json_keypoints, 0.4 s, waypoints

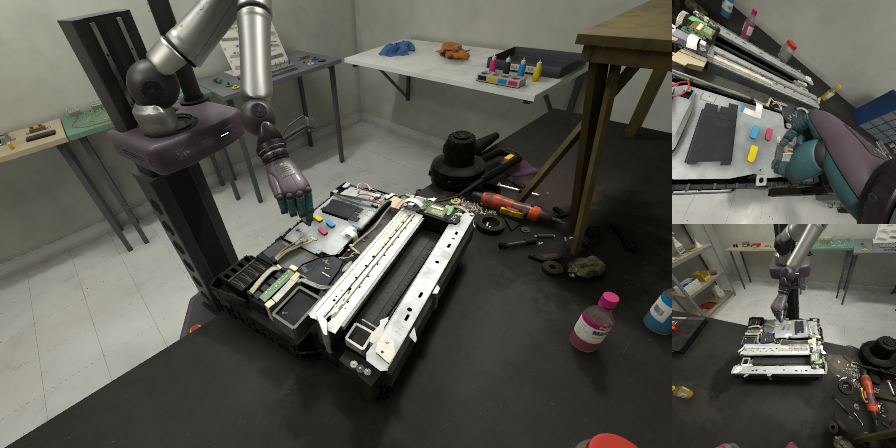R 491 18 125, 8 -3 -100, 92 -39 9, 12, tips 15 27 125, 15 65 126, 7 44 69, -9 41 61, -21 40 55. Base. Camera 954 -384 583, -53 57 -63, 79 61 -11
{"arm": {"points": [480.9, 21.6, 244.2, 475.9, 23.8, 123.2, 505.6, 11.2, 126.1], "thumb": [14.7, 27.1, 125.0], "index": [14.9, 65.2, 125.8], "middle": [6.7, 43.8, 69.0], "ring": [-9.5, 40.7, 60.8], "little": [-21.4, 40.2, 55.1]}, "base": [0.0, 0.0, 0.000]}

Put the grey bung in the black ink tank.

{"arm": {"points": [450.4, -74.1, 253.8, 450.8, -74.5, 133.4, 470.4, -78.2, 135.2], "thumb": [14.8, 32.5, 124.4], "index": [15.4, 61.4, 125.4], "middle": [6.6, 43.6, 69.3], "ring": [-9.5, 40.9, 60.5], "little": [-21.1, 40.3, 55.2]}, "base": [-0.1, 0.0, 0.000]}
